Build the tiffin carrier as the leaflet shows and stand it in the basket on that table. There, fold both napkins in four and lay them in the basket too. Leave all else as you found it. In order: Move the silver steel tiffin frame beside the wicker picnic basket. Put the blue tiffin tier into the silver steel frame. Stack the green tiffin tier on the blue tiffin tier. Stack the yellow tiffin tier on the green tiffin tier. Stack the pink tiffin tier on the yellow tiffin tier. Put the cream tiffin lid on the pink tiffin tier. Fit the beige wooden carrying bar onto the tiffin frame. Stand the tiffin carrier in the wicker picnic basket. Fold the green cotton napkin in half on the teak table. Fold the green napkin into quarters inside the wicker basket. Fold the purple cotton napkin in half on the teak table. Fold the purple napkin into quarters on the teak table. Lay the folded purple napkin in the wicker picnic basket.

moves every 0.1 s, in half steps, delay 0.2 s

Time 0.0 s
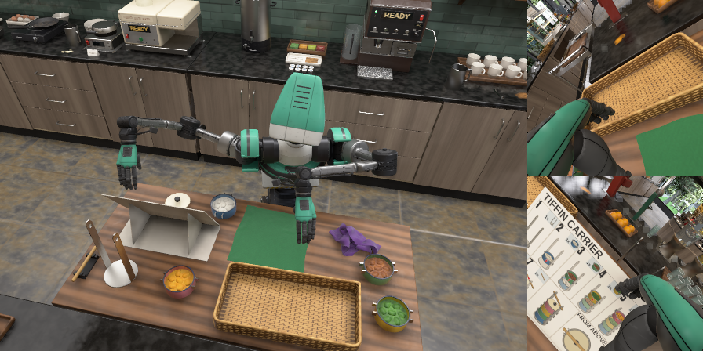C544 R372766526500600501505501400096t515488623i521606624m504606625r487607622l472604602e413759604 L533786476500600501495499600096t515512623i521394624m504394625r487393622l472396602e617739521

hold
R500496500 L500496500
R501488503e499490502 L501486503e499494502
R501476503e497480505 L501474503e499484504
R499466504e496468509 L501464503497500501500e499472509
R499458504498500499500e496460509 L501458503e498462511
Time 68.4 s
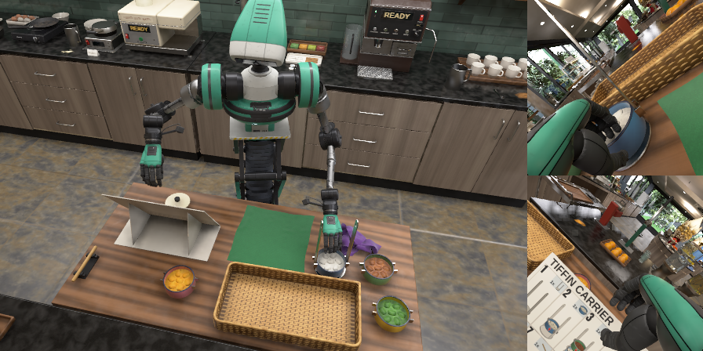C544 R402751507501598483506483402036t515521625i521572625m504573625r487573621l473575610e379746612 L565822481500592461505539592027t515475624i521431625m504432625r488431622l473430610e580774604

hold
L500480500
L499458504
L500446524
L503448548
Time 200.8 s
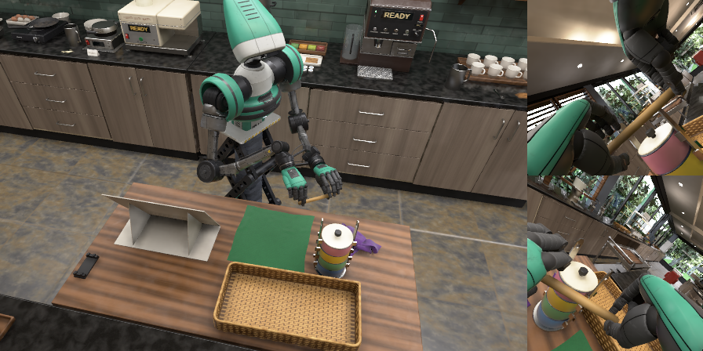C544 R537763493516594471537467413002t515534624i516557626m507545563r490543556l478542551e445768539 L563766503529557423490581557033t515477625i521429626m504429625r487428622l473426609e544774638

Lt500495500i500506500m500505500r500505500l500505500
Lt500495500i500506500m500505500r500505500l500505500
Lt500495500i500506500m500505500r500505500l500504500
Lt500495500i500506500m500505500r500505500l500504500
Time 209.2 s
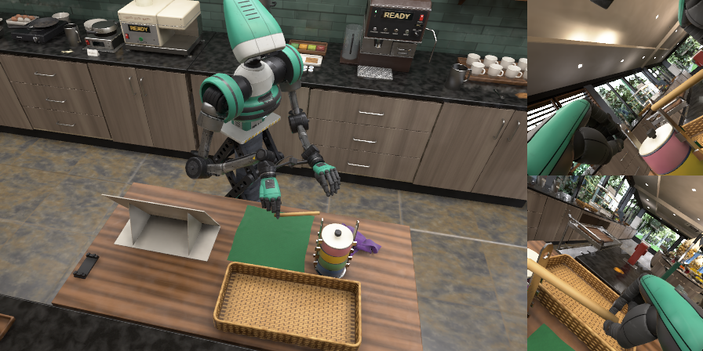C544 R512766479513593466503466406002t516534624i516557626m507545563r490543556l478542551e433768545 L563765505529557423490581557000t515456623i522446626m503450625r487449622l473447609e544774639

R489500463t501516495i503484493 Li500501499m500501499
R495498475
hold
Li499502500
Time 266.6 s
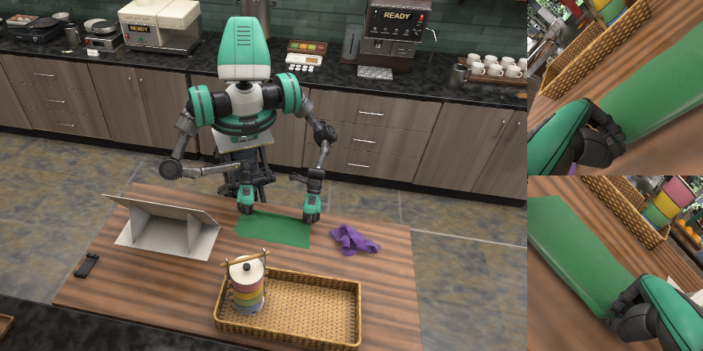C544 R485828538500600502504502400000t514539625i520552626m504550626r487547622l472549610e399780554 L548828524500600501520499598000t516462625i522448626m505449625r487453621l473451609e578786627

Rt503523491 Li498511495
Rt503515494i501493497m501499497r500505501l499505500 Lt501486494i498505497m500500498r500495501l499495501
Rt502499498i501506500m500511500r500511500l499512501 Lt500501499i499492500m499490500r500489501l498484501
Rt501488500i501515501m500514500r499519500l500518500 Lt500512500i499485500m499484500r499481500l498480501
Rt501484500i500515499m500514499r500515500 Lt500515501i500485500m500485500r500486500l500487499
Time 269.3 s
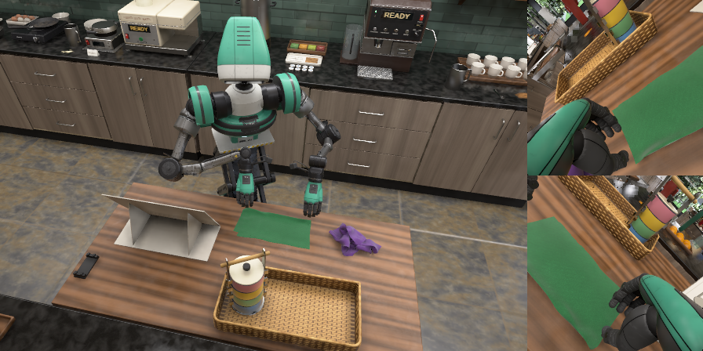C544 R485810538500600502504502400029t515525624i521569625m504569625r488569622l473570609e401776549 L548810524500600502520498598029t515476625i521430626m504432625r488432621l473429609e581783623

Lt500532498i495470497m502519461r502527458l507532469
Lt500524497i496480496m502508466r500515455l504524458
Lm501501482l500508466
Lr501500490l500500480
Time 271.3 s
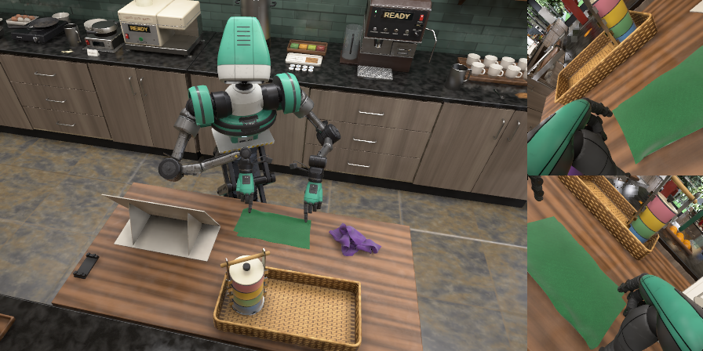C544 R486811537500600502505502400070t515489623i515604624m506543574r490540567l479539560e400776549 L548811523500600501519499598069t515511623i515397624m506456575r490460566l479461560e581783623

R537510421507456490500t500513500i500487500 L479510481495458511500t500489500i500512500
R544512407509448487500t500510500i500488500 L474512478494450513500t500490500i500511500
R546512401510446485500t500511500i500488500e492470483 L471514475494446513500t500488500i500511500
R546510401508444484500t500513500i500488500e507472478 L471516475494446513500m500500499r500499499
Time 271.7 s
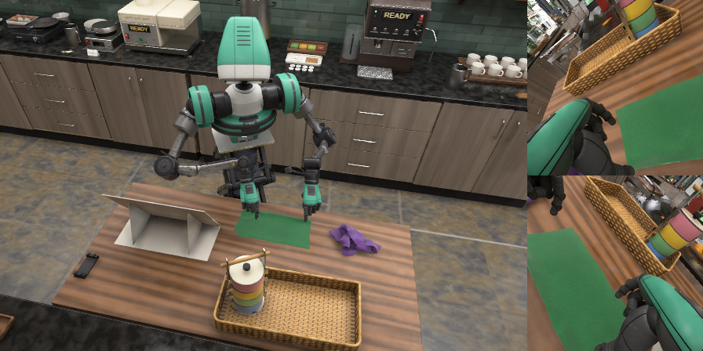C544 R493813523504600508534506406046t515504624i515588625m506543574r490540566l479539560e397771547 L544813520493600498491502600041t515493625i515416625m506456575r490460566l479461560e575788622

R546510401508444484500t500509500i500492500m500500499r500500499l500500499 L472516476494446513500t500501500i500501500r500499500e447526478
R549512400508444484500t500499500i500499500m501500500l500500499 L472514476494446513500t500499500i500501500
R550512398507446483500t500501500i500499500l500501500 L472514476494446513500t500493499i500509499
R546510403506450485500t500502500m500500501l500500501 L471514478494448513500t501477496i502524495m500500497r500500497l500500498
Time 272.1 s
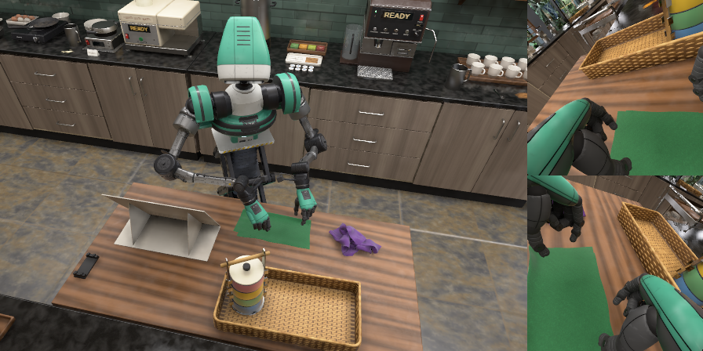C544 R502816503507598518568509428031t515514625i515577625m506543574r490540566l479539559e402766542 L538816514485598489453503588032t515487625i515422625m506456574r490459566l479461560e563794618

R540508416505454486500 L475512480495454511500t500498500i500499500m500500501r500501500l501500500
R538508427506458487500t501510499i501489499m500500499l500500499 L478510483496460509500m500500501r500500501
R533508440505466489500t500501500i500499500m500500499l501500500 L482508488497466508500l500500501e474500478
R529508454503472492500m500501500l501500500 L485506490498474506500e494494477
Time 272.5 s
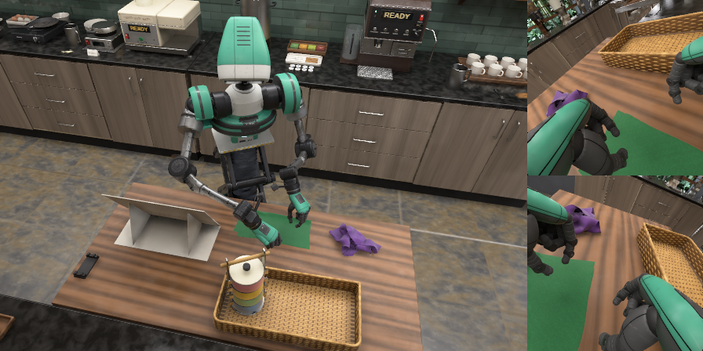C544 R511818484508596526589505455027t515518625i516575625m506543574r490540566l479539560e422765537 L532818510482596480426500567020t515478624i516429625m506456574r490460565l479461559e551798613

R518506474501482496500t499497500m500500501r500500501 L493504493498484503500e503494485
hold
hold
hold
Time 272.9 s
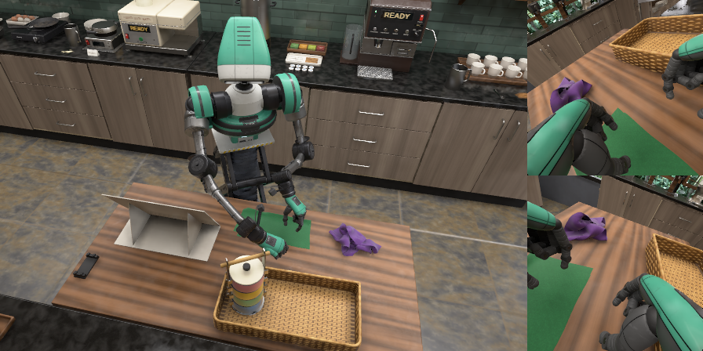C544 R515819478508595529595502468027t515517624i515576625m506544575r490540566l479539560e439760536 L530819508482596477418498557027t515482625i515424625m506456574r490460566l478461560e550797610

hold
hold
B499499501
B496494506
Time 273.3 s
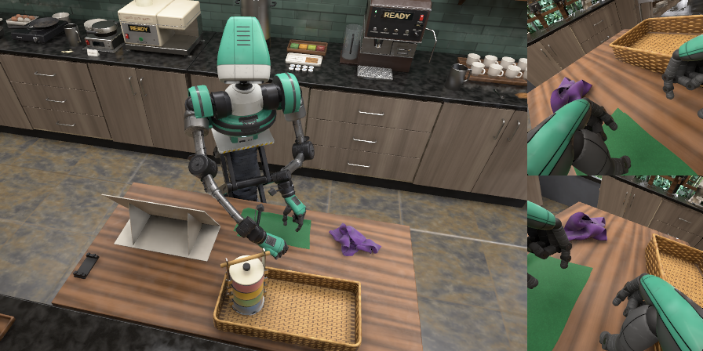C544 R515819478508596529595502468027t515518624i515576625m506544575r490540566l479539560e438761536 L530819508482596477418498557027t515482625i515424625m506456574r490460566l478461560e550797610

B490485515
B484476524
B479469531
B476463536
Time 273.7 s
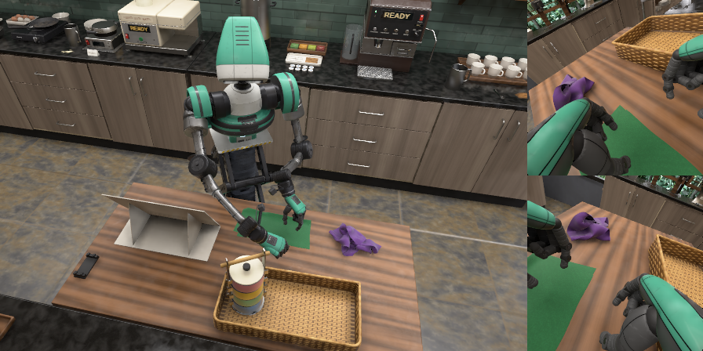C544 R515820481506596529596503471027t515518624i515576625m506544575r490540566l479539560e435761536 L529820512483596476416498554027t515482625i515424625m506456574r490460566l478461560e544797615

B473459540
B473458542
B474459542
B475461539
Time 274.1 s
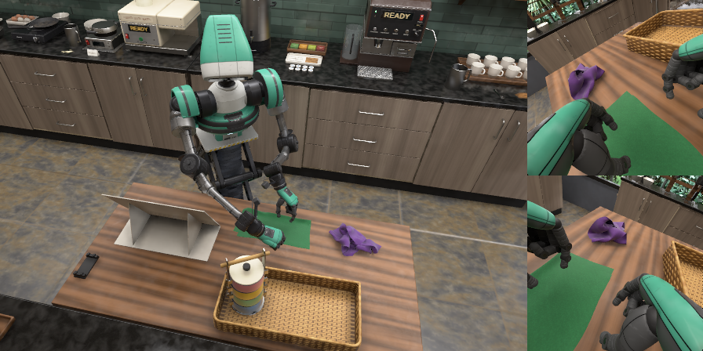C544 R511819491503596529598502482027t515518624i515576625m506544575r490540566l479539560e427761537 L522819523486596475410498544027t515482625i515424625m506456574r490460566l478461560e526797627

B478466533
B483474526
B488483518
R506502499500500500500 B493491509
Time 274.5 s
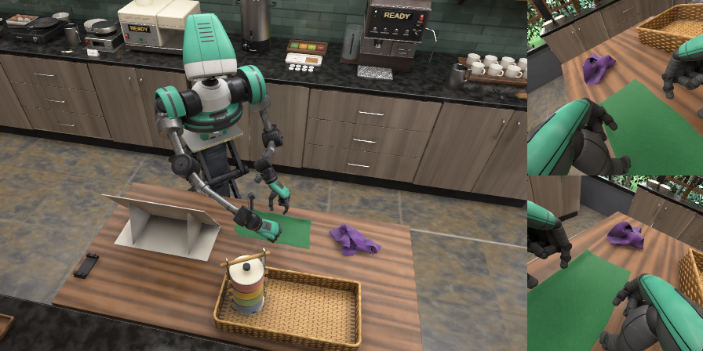C544 R507819499501596529600502492027t515517624i515576625m506544575r490540566l479539560e420761536 L515819532489596473406499535027t515482625i515424625m506456574r490460566l478461560e510797636

hold
hold
hold
hold
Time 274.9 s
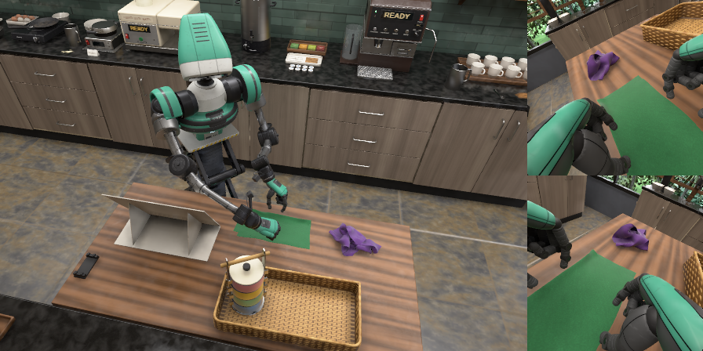C544 R507819501500596529600502493027t515517624i515576625m506544575r490540566l479539560e418761536 L514819534489596473406498534027t515482625i515424625m506456574r490460566l478461560e507797637

hold
hold
hold
L500502500
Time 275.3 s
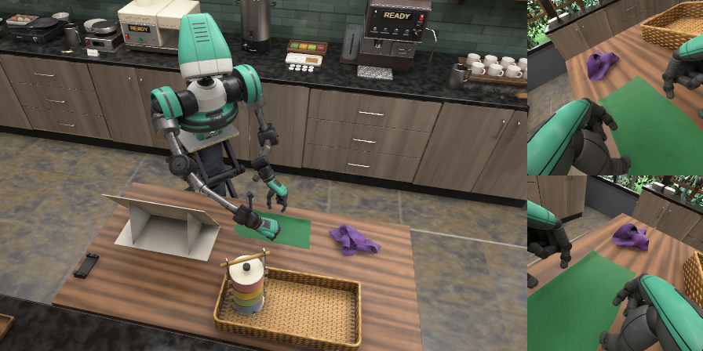C544 R507819501500596529600502493027t515517624i515576625m506544575r490540566l479539560e418761536 L514819534489596473406498534027t515482625i515424625m506456574r490460566l478461560e507797637

R500518507 L498518496
R500540514 L495540494
R499554519 L494552491
R500552517 L494550491
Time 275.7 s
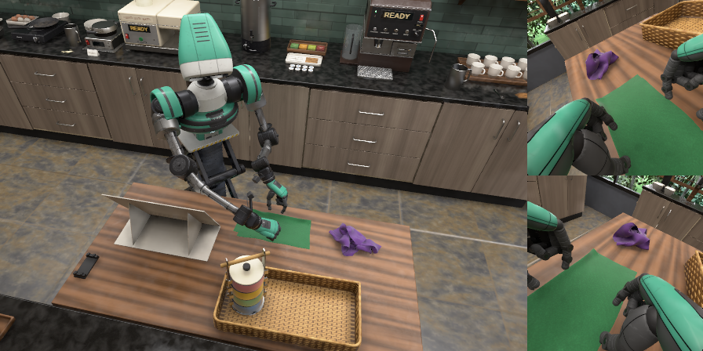C544 R507823502500596529600502494027t515517624i515576625m506544575r490540566l479539560e418762537 L514823533489596473406498534027t515482625i515424625m506456574r490460566l478461560e506797637

R499538512 L496536492
R500522507 L498522496
R497516505 L498512499
Ri499502500 L499510497500498500500
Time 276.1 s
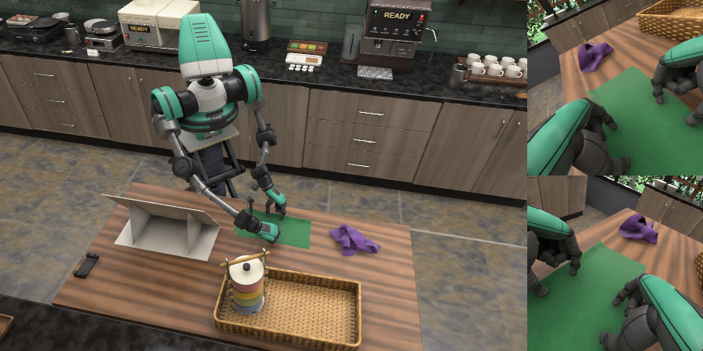C544 R508830504501596529600501493027t515517624i516575625m506544575r490540566l479539560e419765539 L513831531489596473406498534027t515482625i515424625m506456574r490460566l478461560e504798637

R498514503 L499512497t500501500
Ri499502501
R497512501t502499501i500502501
hold
Ri500503501
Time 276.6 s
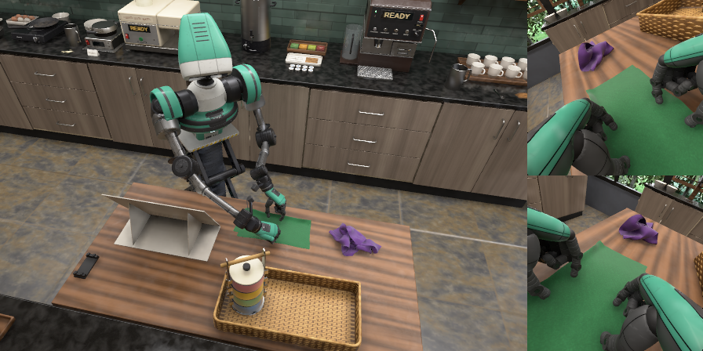C544 R508830505501596529600501493027t514517624i515575625m506544575r490540566l479539560e419765540 L512831531489596473406498533027t514482624i515424625m506456574r490460566l478461560e504798637

Lt501502500
Rt500502500i500499500 Lt501499500i500501500
Rt500506500i500494500 Lt501496500i500505500
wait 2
Rt499506500i500494500 Lt500496500i500505500
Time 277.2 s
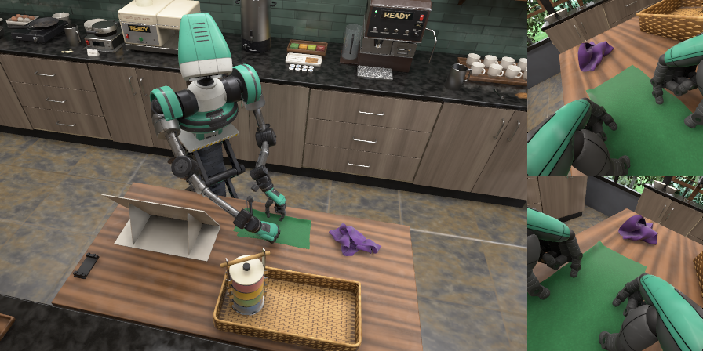C544 R508830505502596529600500493025t516519625i515574626m506543575r490540566l479539560e419765539 L513831531489595472406499533025t515481624i515425625m506456574r490460566l478461560e504798637

Rt499506500i500493500 Li500505500
Rt499506499 Lt499496500i500505500
Rt499507499i500492499 Lt499496500i500506500
Rt499507499i500492499 Lt499496500i500507499
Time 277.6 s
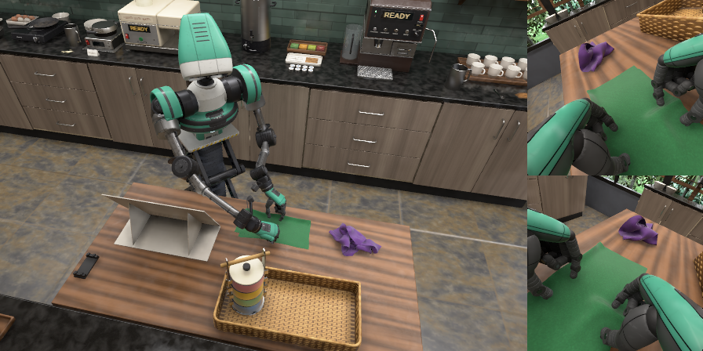C544 R508830505502596529600500493017t516524625i515569626m506543575r490540566l479539560e419765540 L513831531489595472406499533022t516479624i515426626m506456574r490460566l478461560e504798637

Lt499496500
Rt500504500i500495500 Lt499496500i500507499
Rt500504500i501496500 Li500504500
Rt500504500i501496500 Lt499497500i500504500
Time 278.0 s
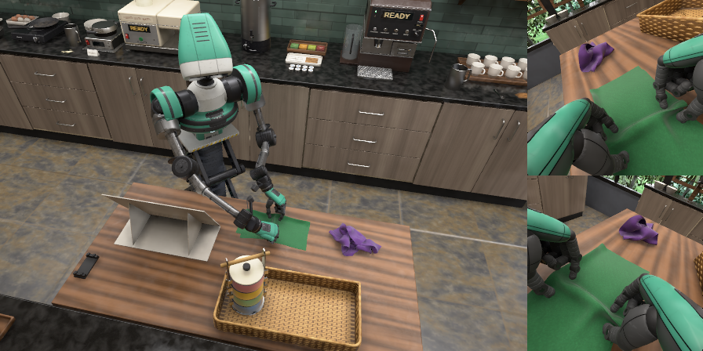C544 R508830505501596529600501493007t515530624i515561625m506543575r490540566l479539560e419765540 L512831531489595472406499533015t516475624i515432625m506456574r490460566l478461560e504798637

Rt500505500i501495500 Lt499496500i500504500
Rt499506500i500496500 Li500505500
Rt499506500i500495500 Lt499495500i500504500
R500514500t499508499i500495500 Lt499495500i500504500
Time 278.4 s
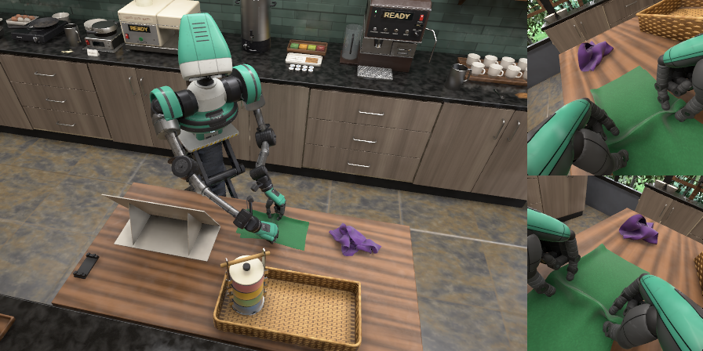C544 R507830505501596529600501493003t516532625i516557626m506543575r490540566l479539560e419765539 L512831531489595472406498533012t516473624i515436625m506456574r490460566l478461560e504798637

Rt499509499i500494499 Lt500494500i501505500
R500514500t499510499i501493499 Lt500493499i501505500
Rt499511499i501493498 Lt499493499i500505500
R500514500t499512498 Lt499493499i500505500
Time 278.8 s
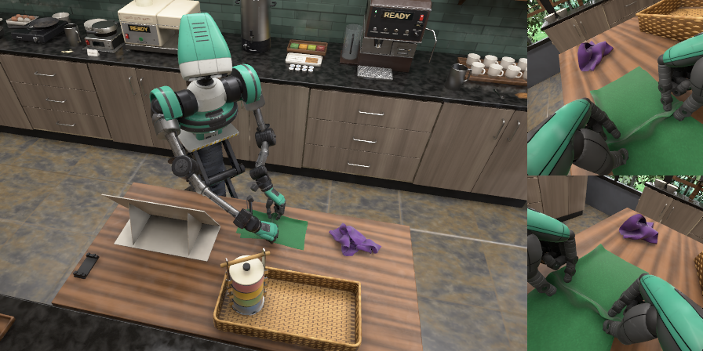C544 R507830505501596529600501493000t516534626i516553626m506543575r490540566l479539560e420765540 L512831531489595472406498533007t516471625i516441626m506456574r490460566l478461560e504798637

R500512500t499511497i500496499 Li501505500
Rt500518494i502488496m500500498r500501498l500500499 Lt499495500i501506500
Rt501525490i504481492m500500497r500500497l500500497 L503514499t499495500i501506499
Rt501528489i504477490m500500497 Lt499499499i501507498
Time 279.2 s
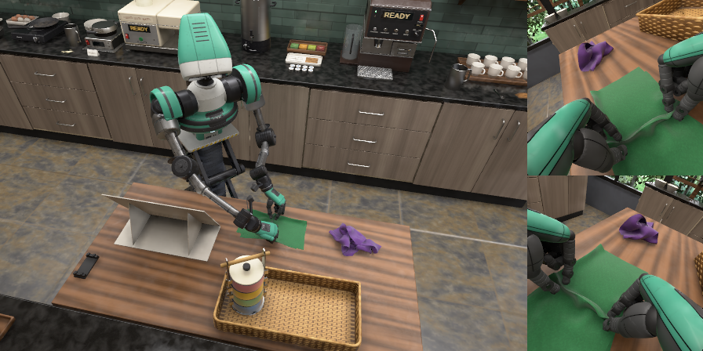C544 R507830505500596529600502494000t516536627i516552626m506543575r490540566l479539560e419765539 L512831531489595472406498533000t517466625i516446626m506456574r490460566l478461560e504798637

Rm500500497r500500497l501500497 L503514499t499492497i501508497r500500499
Rm500500497r500500497l501500497 L503512499t500484495i503515495m500500497r500500497l501500498
R498514499m500500497r500500497 Lt501476492i504520491
Rm500500497r500500497l500500498 Li502520491m500500497r500500497l501500497
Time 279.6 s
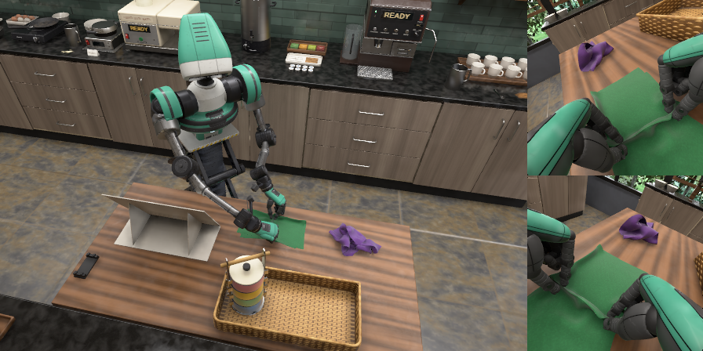C544 R508830505501596529600501493000t516536626i517551626m506544570r491540562l480539556e419765539 L512831531489595472406498533000t517466624i518450625m506456573r490459565l479461559e504798637

Rm500500497r500500497l500500498 Lm500500497r500500497
Rm500500497l500500498 Lm500500497l501500497
Rm500500497r499501498l500501498 Lt501477491i503521490m500500497r500500497
Rm500500497 Lm500500497r500500497l500500498
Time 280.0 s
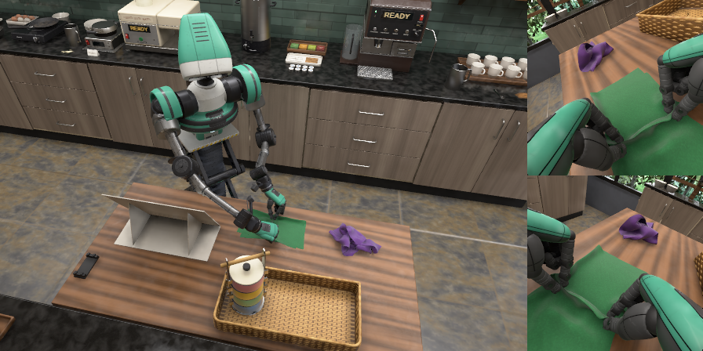C544 R508830505501596529600501493000t517536626i517551626m507544566r491539559l479539553e420765540 L512831531489595472406499533000t516465625i518451625m506456569r490460562l479461556e504798637

R497512501m500501498 Lm500500497l500500498
R497496501m500501498r500501499l500501499 L502496501m500500497r499499497l500500498e513496499
R498478499m500501499 L502476501m500500497l500499498e527488496
R499460497r500501499 L502462501m500499498e526486494
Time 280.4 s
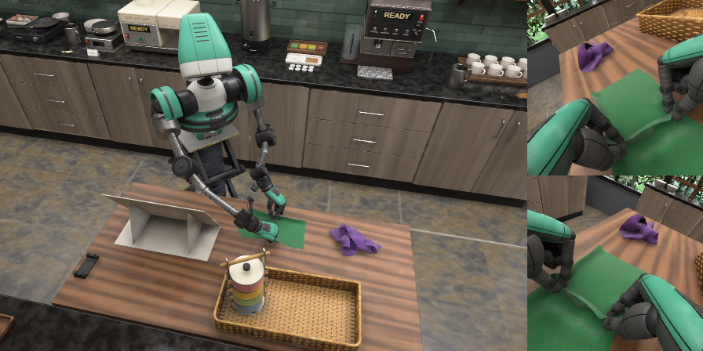C544 R507829505500596529600502494000t517536626i517551626m507544563r490541557l479541552e419765539 L512831531489596473406498533000t515465625i518451625m506456565r490460559l479461553e505798637

R500454500t500523492i502483493r500501499l500501499 L500456500t501482494i502516493m500499498r500499499l500499499
R499468502t499517495i501489496 L499470502t500488497i501510496r500499499l500499499
Rt499516495r500502499
Lr500499499l500499499
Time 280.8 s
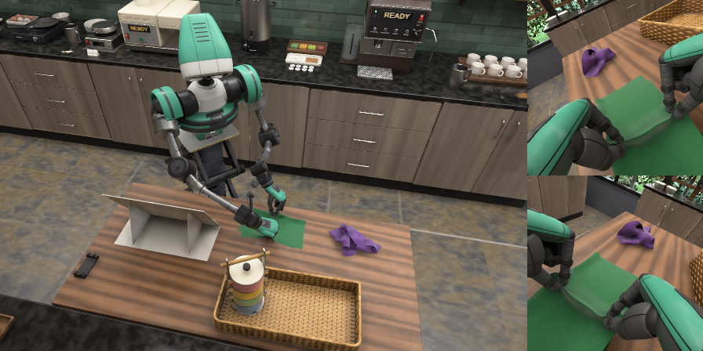C544 R507822505500596529600502494000t517537626i519551626m507545563r490542556l478542551e415764537 L513823531489596473406499533000t516464625i518450625m506455563r490458557l478459552e508796635

hold
Lr500499499
hold
hold
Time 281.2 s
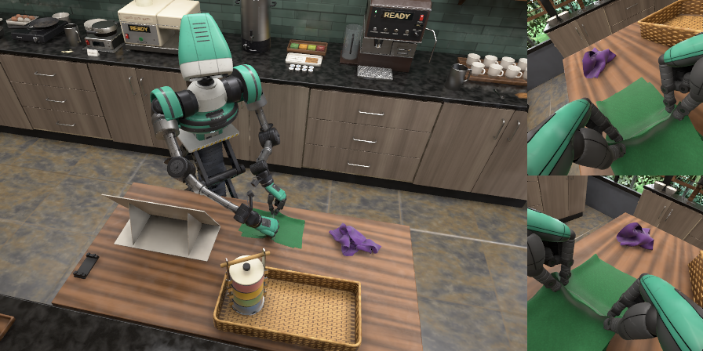C544 R507822505500596529600502494000t516537626i517552626m507545563r490543556l478542550e415764537 L513823531489596473406498533000t515464625i517449625m506455563r490457556l478458551e508796635

hold
R500476500 L500476500
R500452500 L500450500e518488488
R500428500 L498426499t501488496i502512495e531480480
R500420500500498500500 L499418502t501489497i502511496e530476474
R500414500t500517494 L499412502t501488496i502512495e520478470
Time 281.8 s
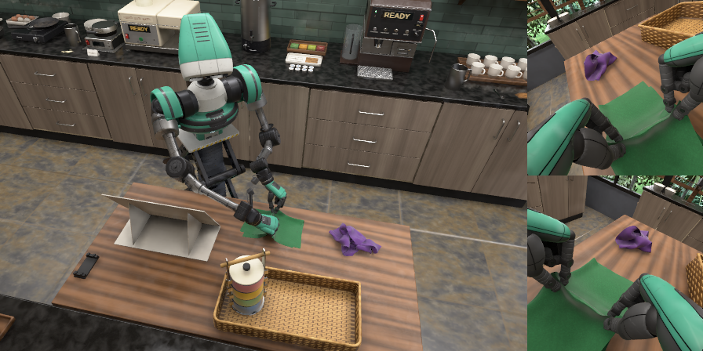C544 R507816505500596529600502493000t516537626i517552626m507545563r490543556l478542550e413762535 L513817531489596473406499533000t515464625i517449625m506455563r490457556l478458551e511793633

R500414500t500516495 L500410500t502486495i503515494e513478467
R500412500 L498410499t502484494i503517493e522468464
R500414500 L498412499t501486495i502515494e529460464
R500430500 L502428501t500488496i499512495e523466470
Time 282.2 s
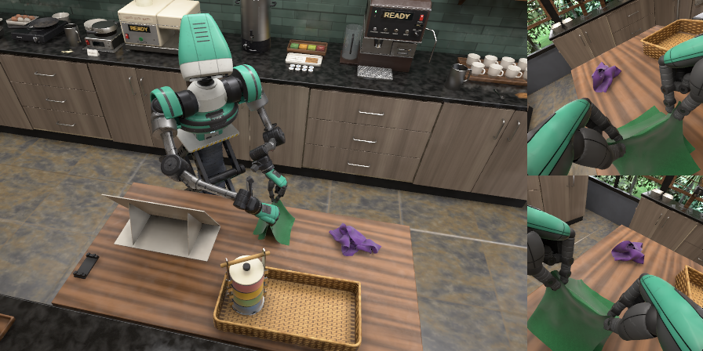C544 R508798505500596529600501494000t516537626i517551626m507545563r490543556l478542550e411755531 L513798531489596473406499533000t516463625i520449626m506455563r490457556l478458551e515788626

R499450502 L500448500t500489497i499511496
R500472500 L500470500
R500490500
hold
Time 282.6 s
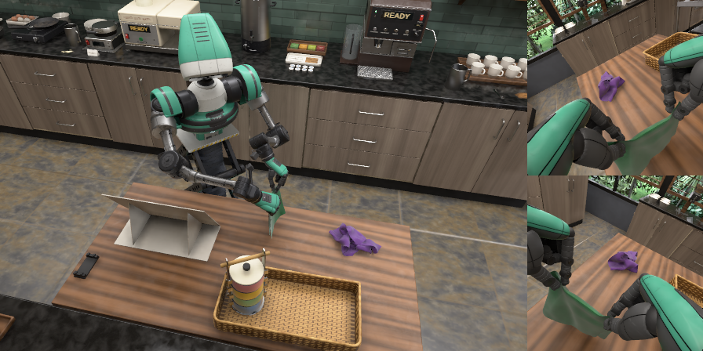C544 R507785505500596529600502494000t516537626i517551626m507545563r490543556l478542550e410751530 L513785531489596473406499533000t514463625i519449626m506455563r490457556l478458551e518783621

L500500500
hold
hold
R502498504498504499500 L505500503500504500500
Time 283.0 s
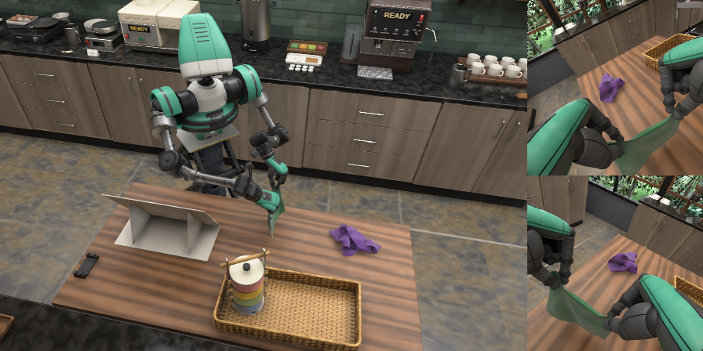C544 R507784505500596529600502494000t516537626i517551626m507545563r490543556l478542550e411751530 L513784531489596473406499533000t513463625i518449626m506455563r490457556l478458551e518783621

R504498512498512499500 L515500510498512499500
R505500521497522498500 L528500516498522496500
R509500530498530496500 L537500523498530496500
R511500537496534495500 L542498526496534495500
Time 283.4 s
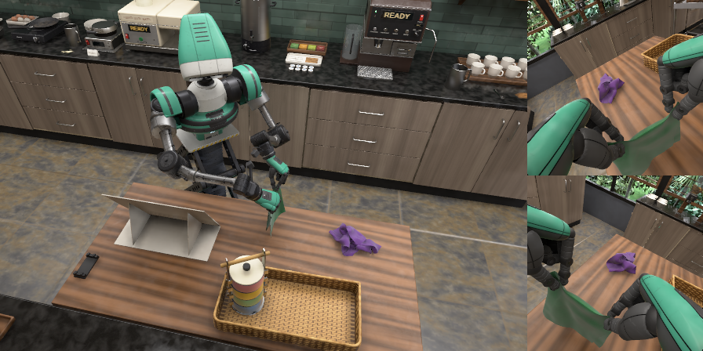C544 R508784506502596528599501488000t516537626i517551626m507545563r490543556l478542550e407753529 L515784532488596473408499538000t513463625i518449626m506455563r490457556l478458551e521784625

R512500540496534495500t501518494i503487495 L544498525496534495500t503488496i501512495
R512498540496534495500t501520493i503485494 L544500525496536495500t503489497i501511496
R513500541496534495500t501522492i503483493 L542500524496536495500t503487496i501513495
R514500543496536495500t501523491i501480491e488504499 L543500522496536495500t503490497i501512496
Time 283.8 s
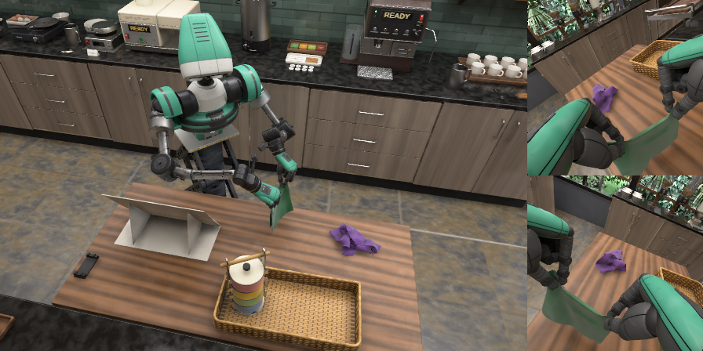C544 R511784514512596524594496465000t516537626i518552626m507545563r490543556l478542550e400756529 L523784537485596474420504559000t513463625i518449626m506455563r490457556l478458551e528784637

R514500543498536496500t502525490i502478490 L541500521496534495500
R514498543498534496500i504477490 L541500521496534495500t503487496i502513495
R517500546496534495500 L541498521496536495500t503484495i502515494e528478548
R516500540496532495500 L536498518498532496500t503482494i502517493
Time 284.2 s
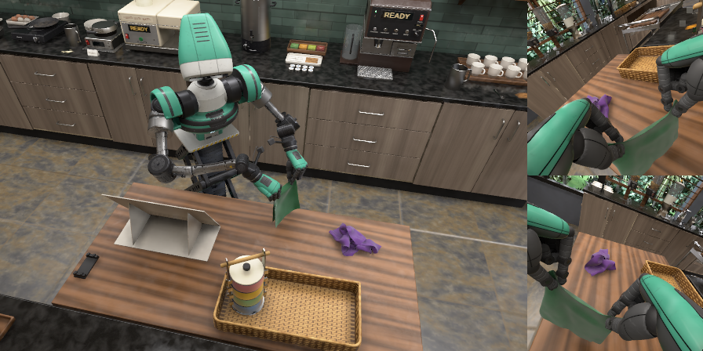C544 R514784522521596517582492443000t514539625i516553626m507545563r490543556l478542550e400757529 L532784541482595476438508578000t513464625i517450625m506455563r490457556l478458551e534781648

R512500532498524496500 L527498514498524496500t503480493i502518492
R506500519499514497500 L514500507497514498500t503478492i501520490
R502500508500506500500t502520493i502483493 L506500502498506499500t503484495i501514494
Rt501514496i501488496 Lt503488496i501512495
